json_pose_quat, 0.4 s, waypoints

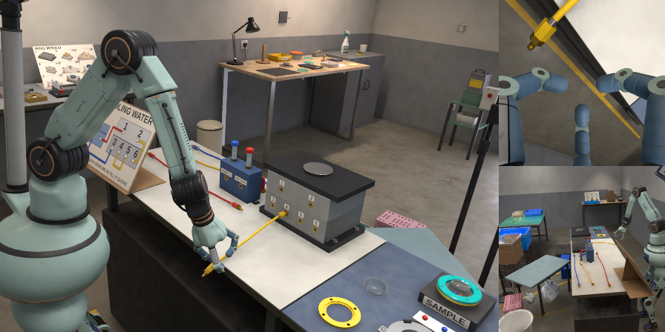R 246 -395 910, 32 -15 -94, 34 -90 26, 36, tips 0 -26 133, 23 13 132, -23 13 133. Base. Camera -357 -1106 1612, 63 66 -40, 74 -67 7
{"arm": {"position": [0.246, -0.395, 0.910], "rotation": [0.106, 0.964, 0.195, 0.144], "gripper": 0.036, "thumb": [0.000, -0.026, 0.133], "index": [0.023, 0.013, 0.132], "middle": [-0.023, 0.013, 0.133]}, "base": [0.000, 0.000, 0.000]}

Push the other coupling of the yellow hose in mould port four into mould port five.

{"arm": {"position": [0.269, -0.335, 0.868], "rotation": [0.069, 0.986, 0.046, 0.143], "thumb": [0.000, -0.026, 0.132], "index": [0.023, 0.014, 0.132], "middle": [-0.022, 0.012, 0.132]}}
